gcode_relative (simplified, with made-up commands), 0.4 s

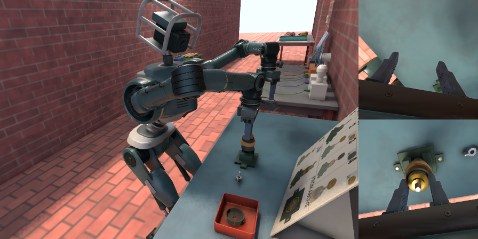R 414 -43 118, 0 0 -100, 10 -99 0, 36. L 404 245 188, 1 -1 -100, 79 -61 1, 69. Base. Camera 619 -831 544, -50 76 -41, 85 53 -5

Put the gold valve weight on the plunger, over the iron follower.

T1 G91 G1 X-0.9 Y0.2 Z0.2 A0.0 B0.0 C0.0 S67.6
